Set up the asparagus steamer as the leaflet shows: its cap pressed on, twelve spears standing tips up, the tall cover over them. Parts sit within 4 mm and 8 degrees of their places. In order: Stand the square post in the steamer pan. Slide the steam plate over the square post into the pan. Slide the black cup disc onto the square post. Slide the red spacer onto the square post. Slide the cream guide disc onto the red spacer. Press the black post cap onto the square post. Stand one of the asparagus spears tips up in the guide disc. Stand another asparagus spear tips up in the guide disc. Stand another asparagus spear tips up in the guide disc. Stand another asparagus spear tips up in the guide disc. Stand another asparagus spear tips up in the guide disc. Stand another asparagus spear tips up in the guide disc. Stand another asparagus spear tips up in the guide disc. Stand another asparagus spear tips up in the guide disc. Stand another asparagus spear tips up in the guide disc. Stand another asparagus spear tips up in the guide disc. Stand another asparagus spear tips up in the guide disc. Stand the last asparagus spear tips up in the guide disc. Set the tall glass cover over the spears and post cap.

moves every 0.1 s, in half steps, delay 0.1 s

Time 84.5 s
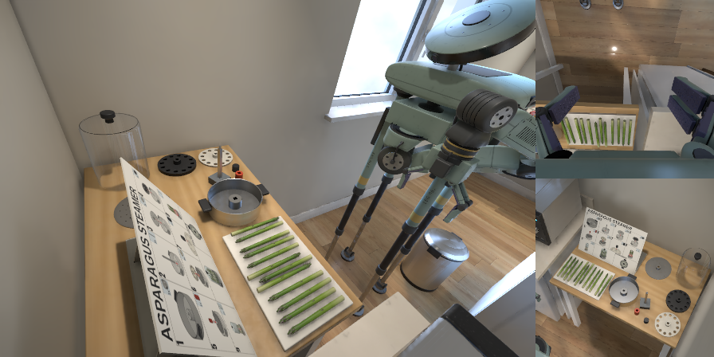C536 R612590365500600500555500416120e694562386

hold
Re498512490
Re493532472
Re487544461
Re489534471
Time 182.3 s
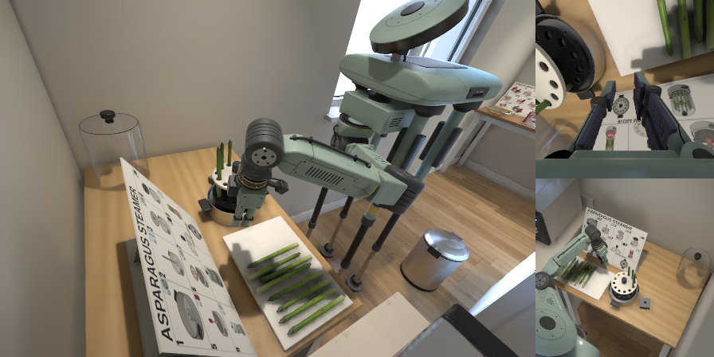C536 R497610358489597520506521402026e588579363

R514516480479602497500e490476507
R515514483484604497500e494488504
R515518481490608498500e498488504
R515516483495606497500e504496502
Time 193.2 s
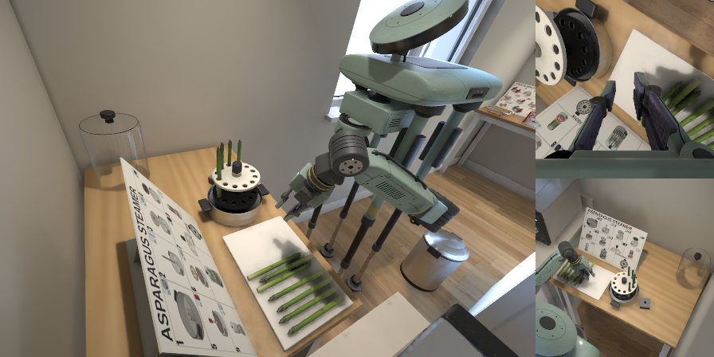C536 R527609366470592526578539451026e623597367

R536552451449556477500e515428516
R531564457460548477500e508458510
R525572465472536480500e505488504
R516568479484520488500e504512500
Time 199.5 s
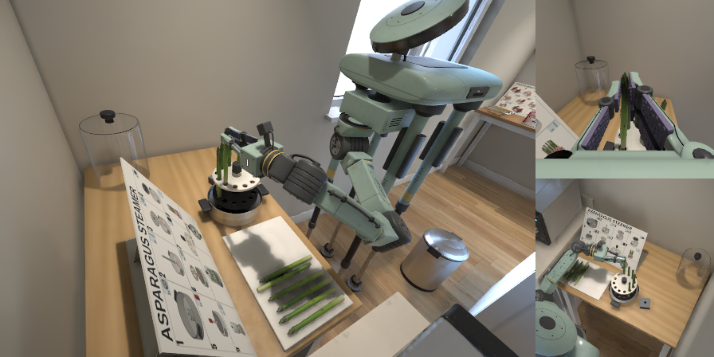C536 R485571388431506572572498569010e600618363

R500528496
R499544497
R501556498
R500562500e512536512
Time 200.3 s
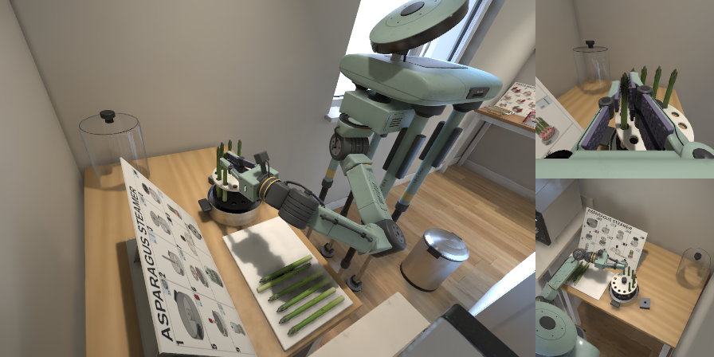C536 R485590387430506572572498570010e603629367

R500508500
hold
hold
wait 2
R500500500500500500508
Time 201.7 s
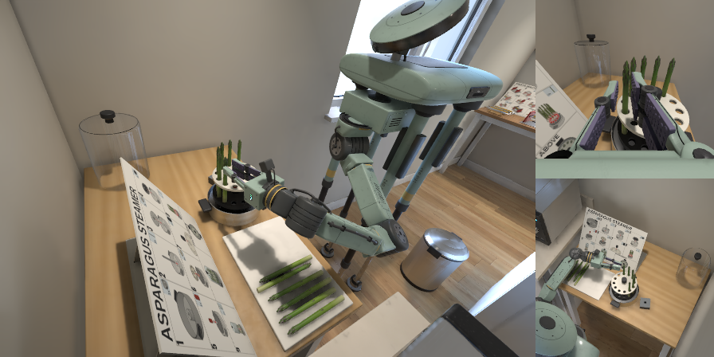C536 R489593381431512571572498570020e605630367

R522532446457504465500e507392475
R519532449443510471500
R517528453431522488500
R517526459425538505500
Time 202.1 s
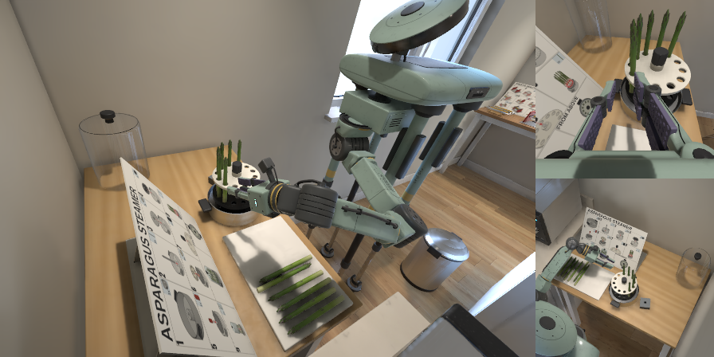C536 R494599370441548564576506565026e606611363

R513524466425552519500e472456494
R512520470427562524500
R510518474431568526500
R512516475435574525500
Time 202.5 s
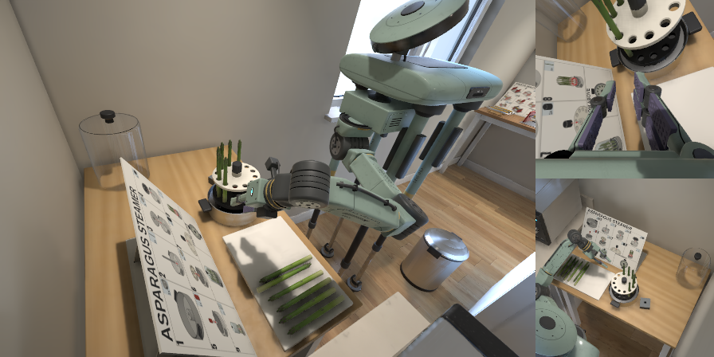C536 R497604363455573551589542519026e600601361

R511518476439578523500e470486497
R511516476442582520500e478470499
R511516476444586516500e495442502
R514516475449588514500e498434504
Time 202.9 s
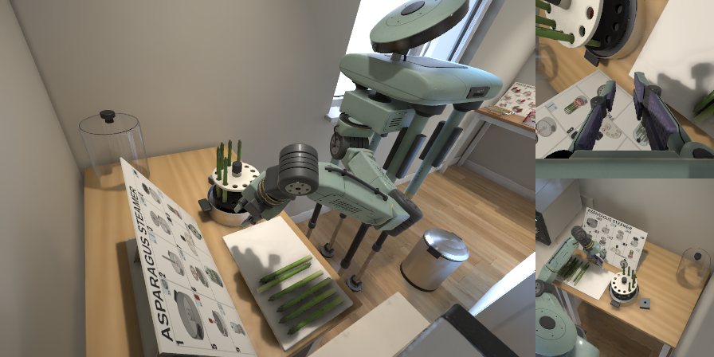C536 R500607358468586539572549450026e595597361

R514514474453590511500e501436507
R514516474457594507500e494444508
R514514475462594502500e491450509
R515514478465596499500e489448510
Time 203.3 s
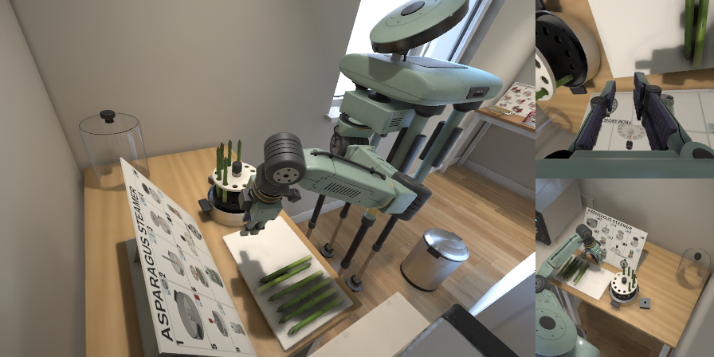C536 R503610352484596525518528406026e594584362

R515514478470596497500e490464508
R515514478475600497500e490466508
R515514478479600497500e490472507
R517514477484606497500e495490502
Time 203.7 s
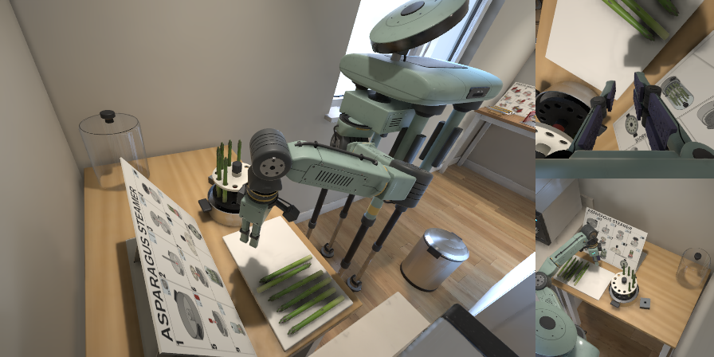C536 R506614347498599511450508414026e592576364

R516514479491604496500e497498501
R516516479496604498500e504492502
R516516479500608500500e509502500
R517514482503606503500e509514495
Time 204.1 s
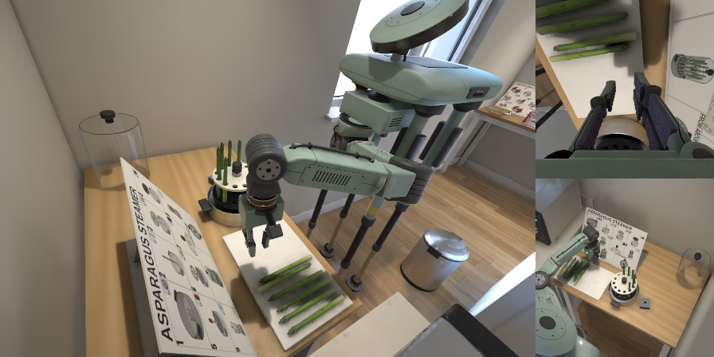C536 R509617343505600504404506472026e591574364

R516516483505606503500e513506500
R516518485505606503500e515502500
R517522486505606504500e517512497
R517528486505596504500e518524495
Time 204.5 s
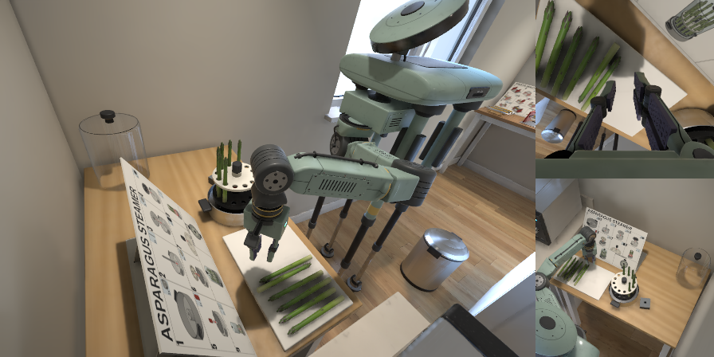C536 R513620340505600503412503547026e594575364

R517534488504582502500e516530494
R512538492504558502500e511528494
R506542496502532501500
R501534498
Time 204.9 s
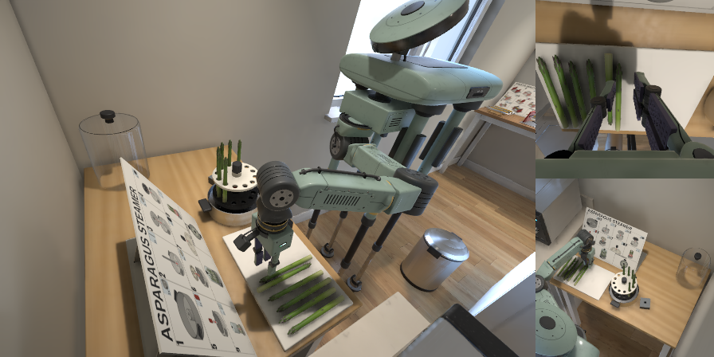C536 R516628337505600503447500585026e597581363

hold
R500504500
hold
hold
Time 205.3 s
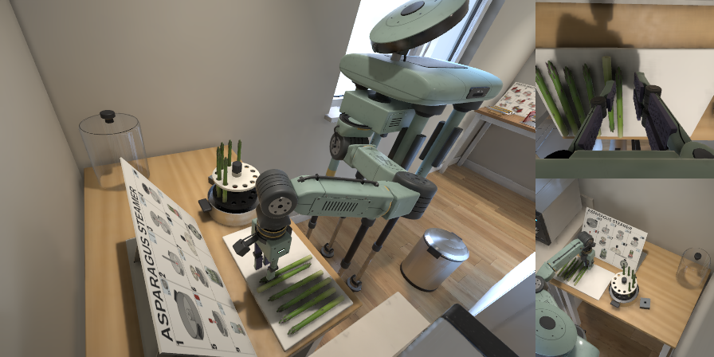C536 R516631337505600503449500586026e598583362

R500510500500502500500
R500520500
R500522500
R499514502
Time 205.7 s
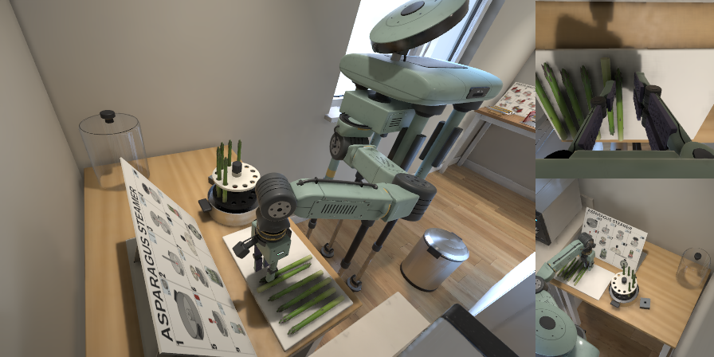C536 R516634337505600503449500586026e598585362

R495506511
R489502519
R490500517
R494498508
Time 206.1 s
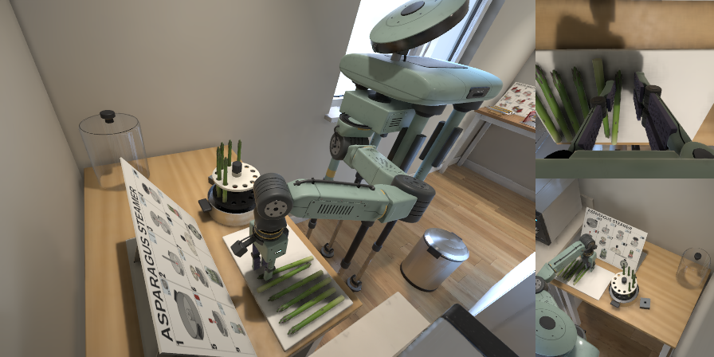C536 R514635340505600503449500586026e598586362

R502496496e504494502
R507498490e504490502
R506506492e506500501
R502512496e503508499
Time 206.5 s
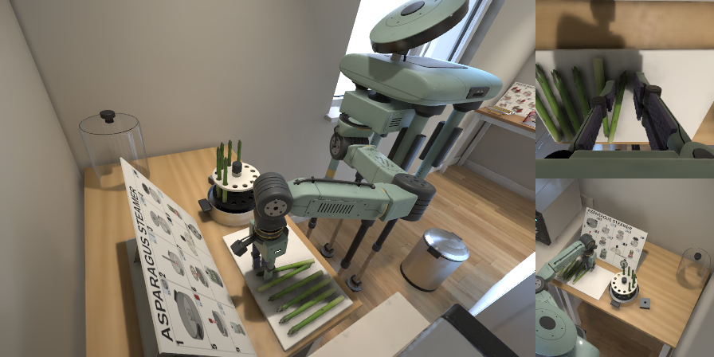C536 R515635339505600503449500586026e598585362

R500510500e503508499
R500504500500500500482e500500500
R500502500
hold
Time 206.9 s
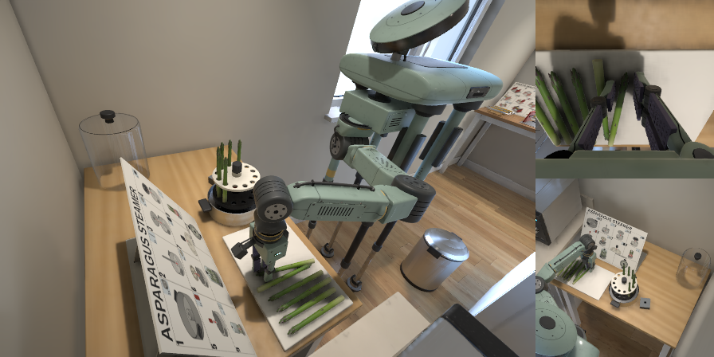C536 R515636339505600503449500586024e598586362

hold
hold
hold
hold
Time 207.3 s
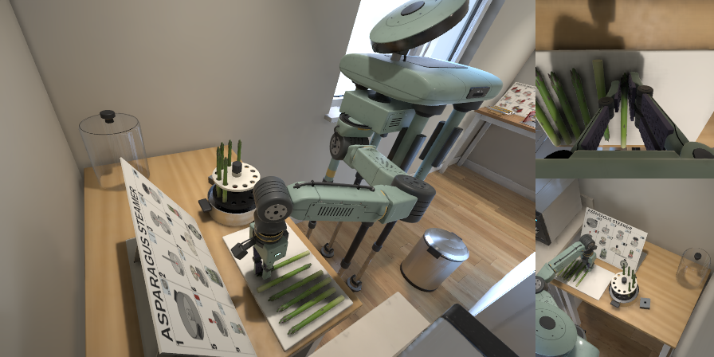C536 R515636339505600503449500586010e598586362

R500500500500500500497
hold
hold
R499476502500496500500
R498452504500490500500
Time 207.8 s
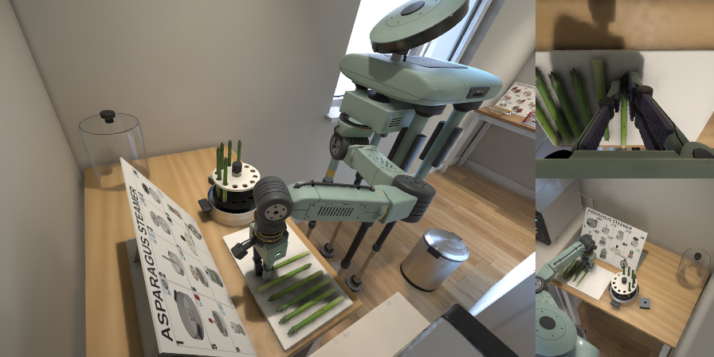C536 R515636339505600503449500586010e598586362

R495432506498466499500
R491432511496438498500e485452509
R489438515495414496500e488448512
R490446517495402496500e488454512
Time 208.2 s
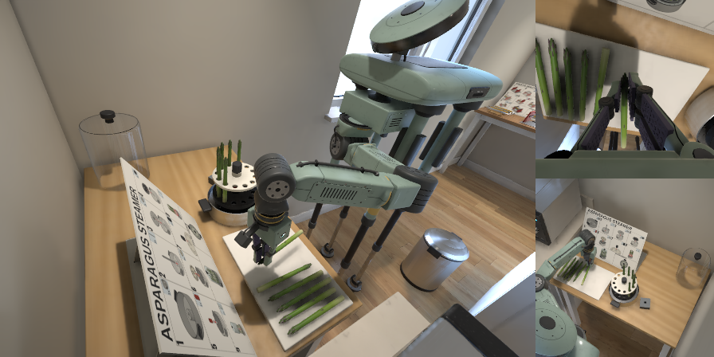C536 R513623341505600503425502566010e596579363

R490454517495396497500e491458511
R489458519495394497500e490456513
R488458521495392496500e491456516
R490460522497392497500e490456517
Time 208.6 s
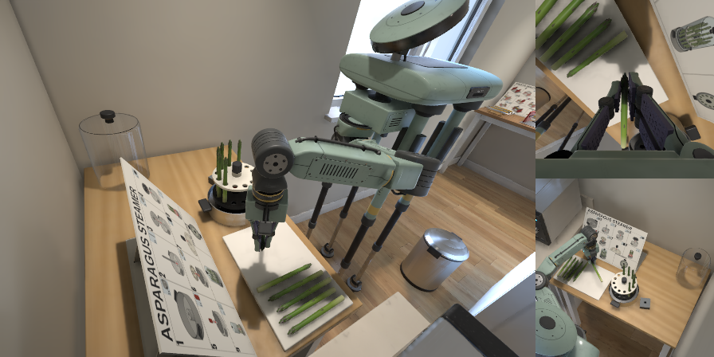C536 R511613345505600503400505495010e594570366

R490460522496394498500e494458517
R489462524496394498500e493458519
R488462525501394498500e493478510
R487462527504392500500e499488506
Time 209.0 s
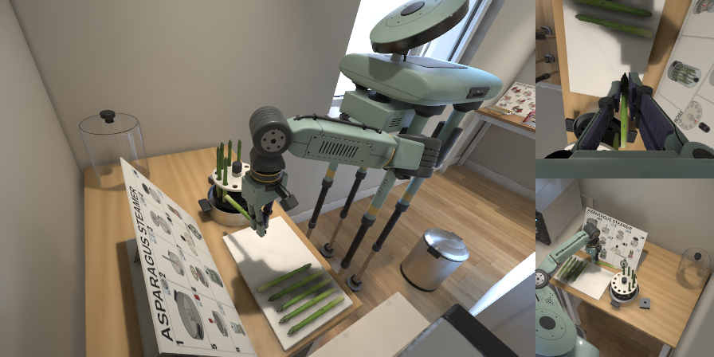C536 R509605350504600504432506427010e593560369

R487466527508396502500e503502499
R487464527512396503500
R489466528516396503500e509502500
R488466530522398501500e512504499
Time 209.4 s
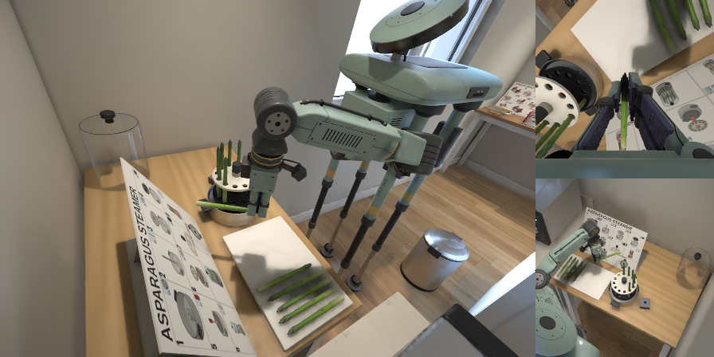C536 R506597355497599511502511401010e593559370

R488468532528400502500e515518491
R488468532533402500500e522514495
R489470533537402497500e519518493
R489468533539402492500e520518494
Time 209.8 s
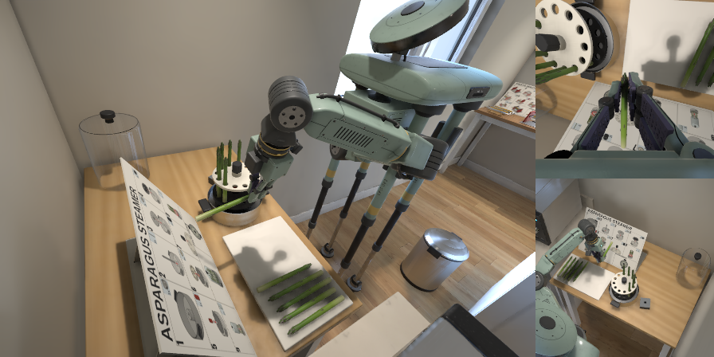C536 R504590362483596524566529431010e596561369

R489472533543406489500e518524490
R490472535546410486500e518530489
R492472536550412483500e521528492
R491470538552416482500e523528493
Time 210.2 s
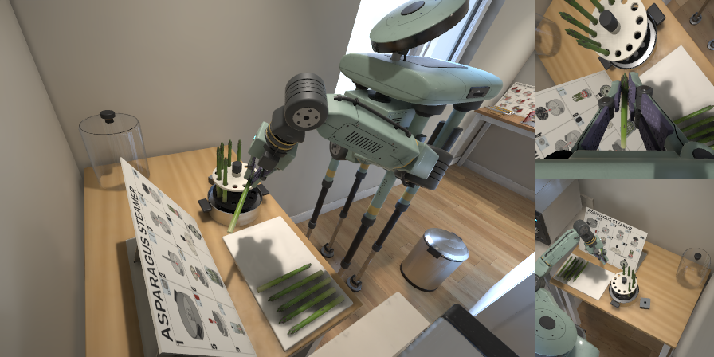C536 R502584369470588537594533499010e600565368

R490468541557420482500e523544489
R490466546562428485500e528540491
R489464557565444493500e539536496
R491460568562462504500e541558492
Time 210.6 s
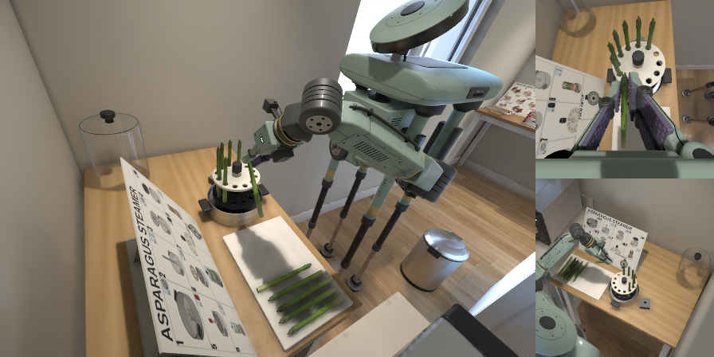C536 R499577379455573551580509559010e605572366

R491460577556480521500e529596485
R493462583549492536500
R497466589547498546500
R503472589543500544500
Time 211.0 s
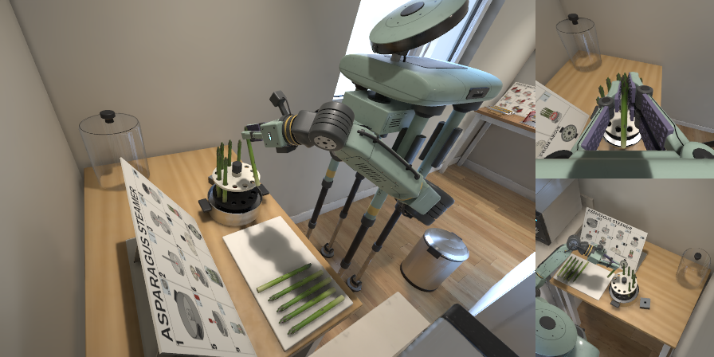C536 R498569395437540567572496570010e612589364

R507490585536500536500
R509506572527500528500
R505524546515500516500
R503534523506500507500e515542511
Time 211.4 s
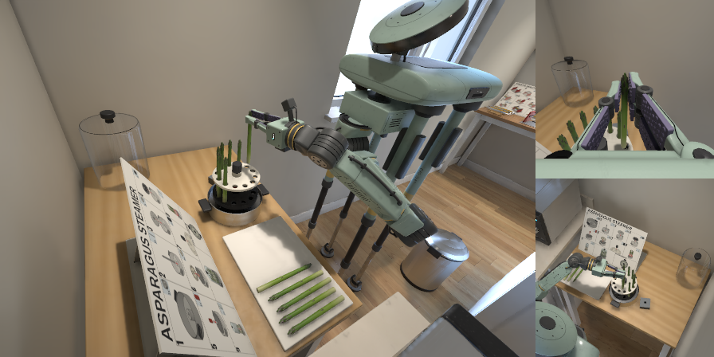C536 R499567412431508572572497569010e616612365

R501526507
hold
hold
hold
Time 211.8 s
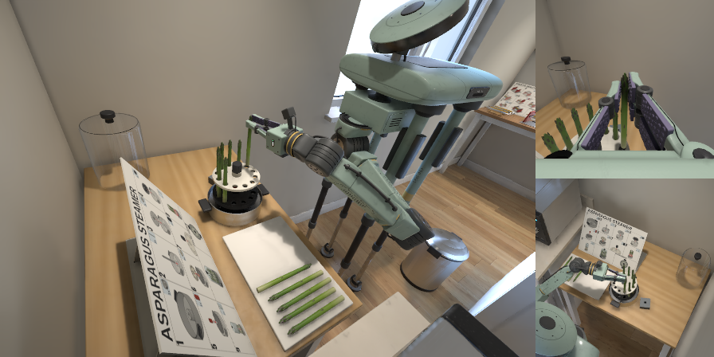C536 R499571413431506572572497570010e617617367

R499512497499500502500
R498526495
R498544495
R501556498
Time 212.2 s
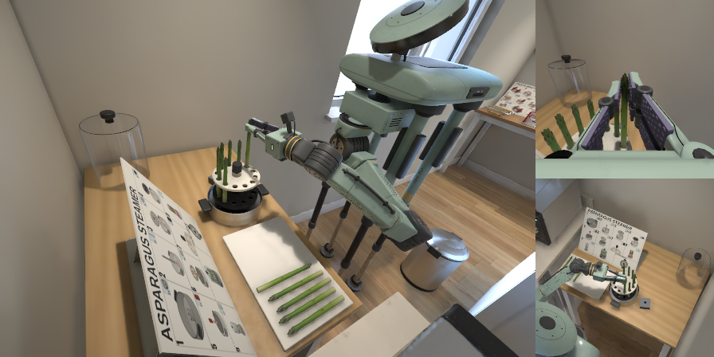C536 R499575412431506572572498570010e617620367

R503562499
R503562499e513540519
R501552498e510530516
R500540500e506522511
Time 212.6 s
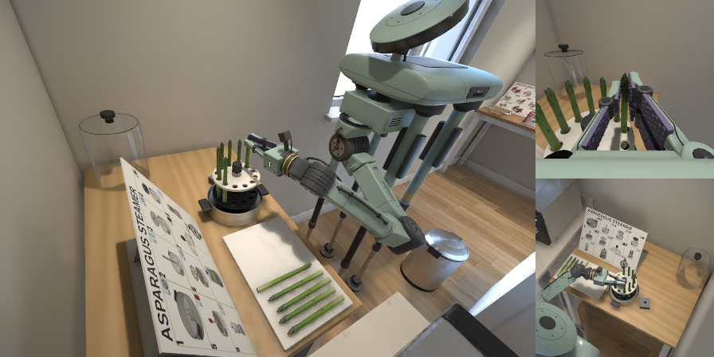C536 R499588412431506572572498570010e620629371

R500522500e504512506
Re502502501
hold
hold
R500500500500500500508
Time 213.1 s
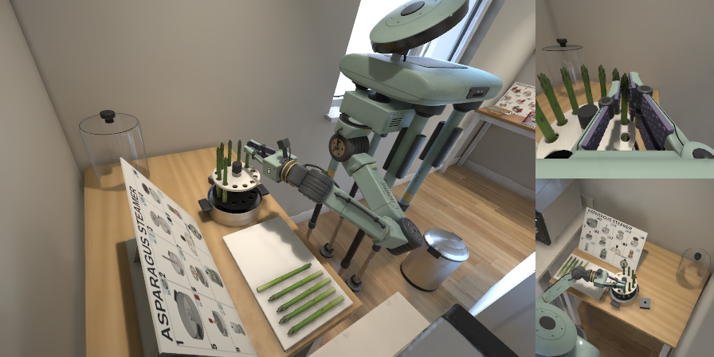C536 R499592412431506572572498570010e621632372

hold
hold
hold
R502500496
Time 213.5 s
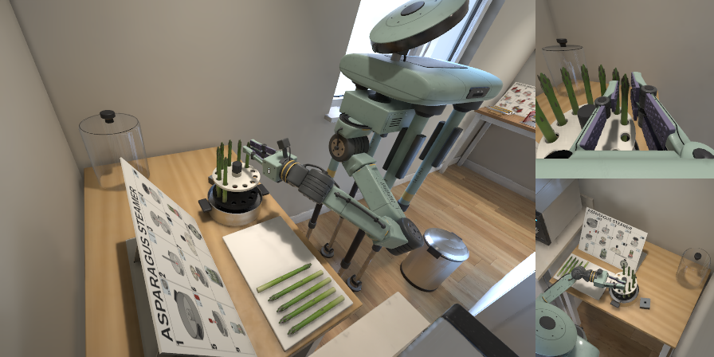C536 R499592412431506572572498570018e621632372

R517498482
R535498463496502500508
R550502439481502502500e532488508
R557506425463504503500
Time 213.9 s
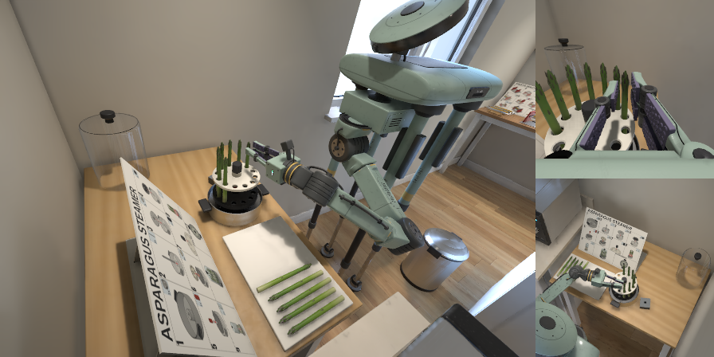C536 R503592408431507572572499569019e623633374

R556512422445508505500
R548516430430512508500
R543520432424518507500e504434482
R541522431422524506500e498434481
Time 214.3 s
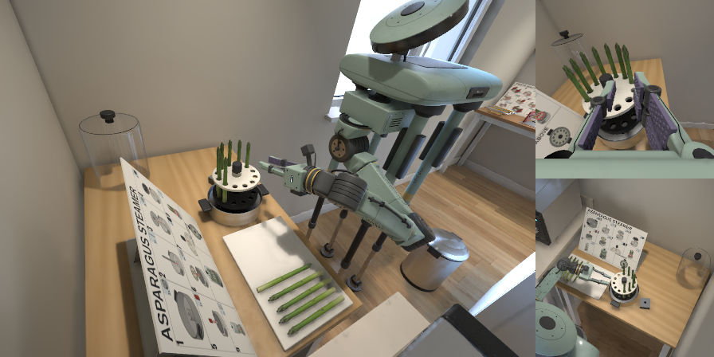C536 R514594393433529569575526561026e627625373

R541524431423530504500e495436482
R540526432424534502500
R540526432428538500500
R538528432429542496500
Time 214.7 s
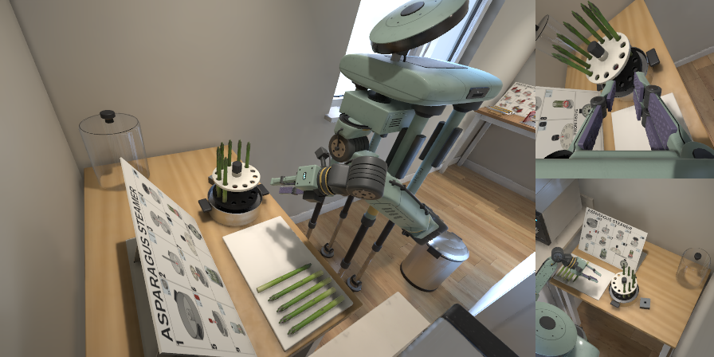C536 R523599379444562556581553523026e627613369

R537532433433546493500e502432496
R537534433434550490500
R541538435436554486500e527392513
R537544438442556482500e528382520
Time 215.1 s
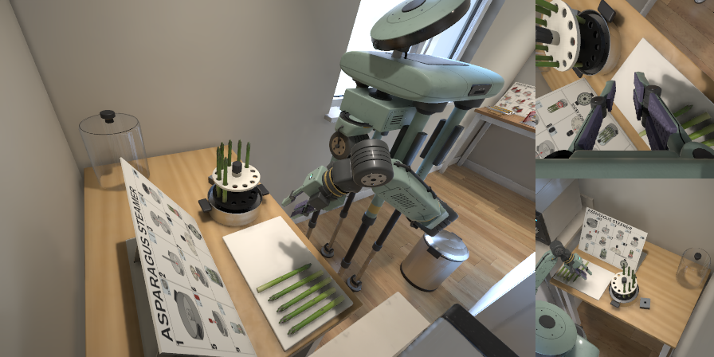C536 R531605364462586535582549469026e626602368

R538546436444558479500e518406519
R536550442449556477500e501456507
R532568451460548477500e504496502
R526578459470538480500e503512499
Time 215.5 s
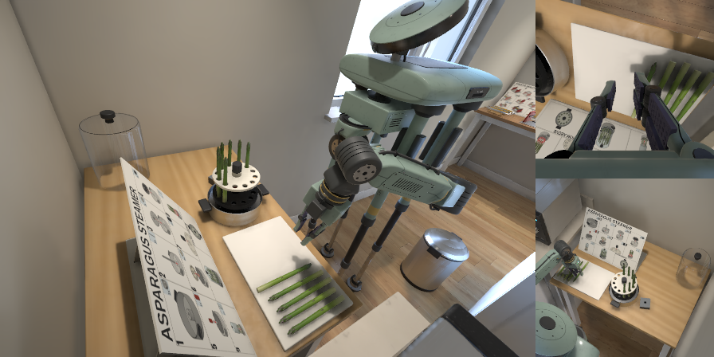C536 R539615352484598509564517425026e630584371

R514574475484522488500e503520499
R505556489
R501532498498502499500
hold
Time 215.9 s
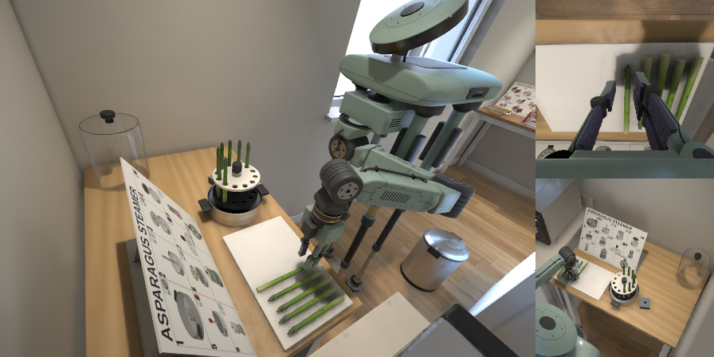C536 R542630346495600498550501414026e631588371

hold
hold
R500512500
R501522503497502501500
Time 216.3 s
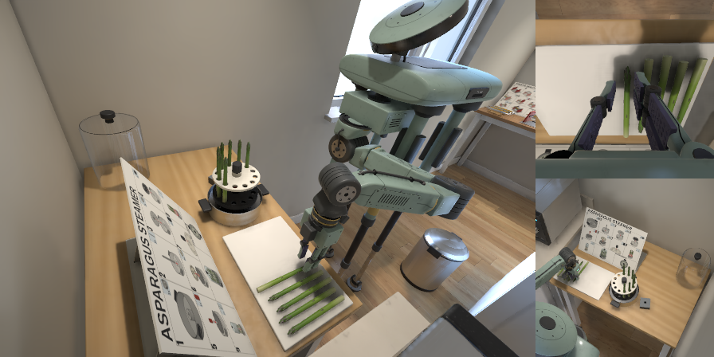C536 R543631346495600497550500413026e631589371

R500526500
R500520500500500500500
R500514500
R500506500500500500482
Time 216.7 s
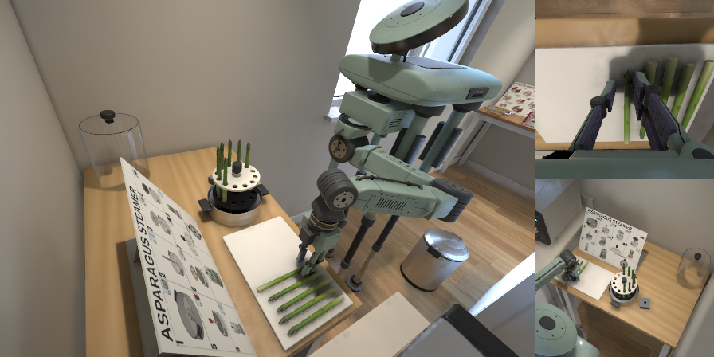C536 R543636346494600496549500413026e632592371

R500504500
hold
hold
hold
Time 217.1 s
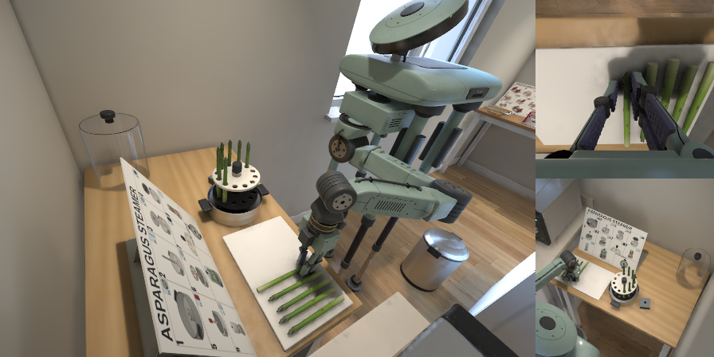C536 R543637346494600496549500413015e632592371

hold
hold
R500500500500500500497
hold
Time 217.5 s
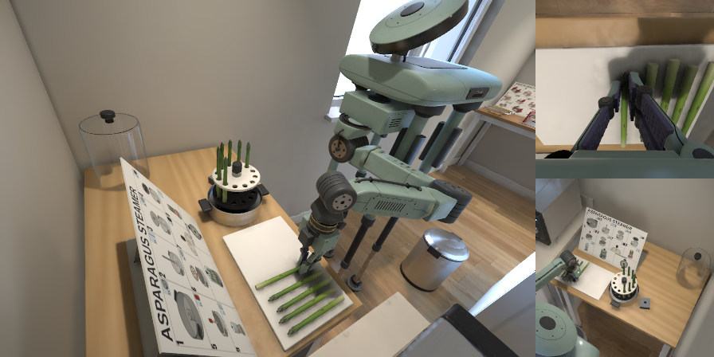C536 R543637346495600496549500413010e632592371

hold
R499476502
R496448505500498500500e494470499
R480424515502486501500e480454495
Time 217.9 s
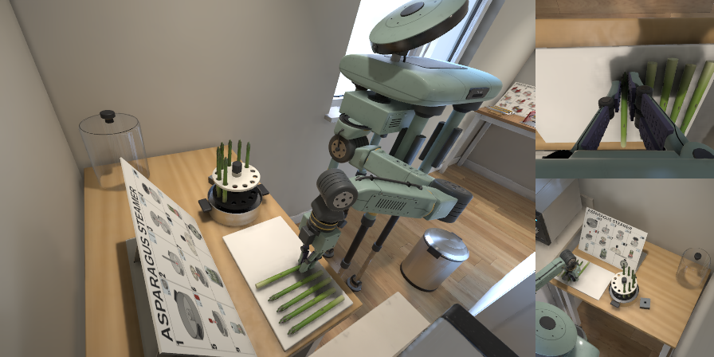C536 R542634346495600497549500413010e632592371

R462414529507470503500e468448492
R452418537516454509500e464456492
R449420538527444517500e474472495
R451432539538440522500e485492495
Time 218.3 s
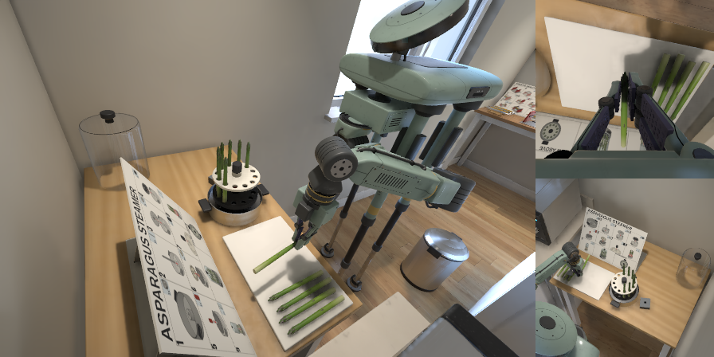C536 R535616352490599502569508428010e626582370

R452436537546440524500e491502496
R452442537552444522500e494512495
R452442537555448519500e492514494
R452442537559450516500e494514495
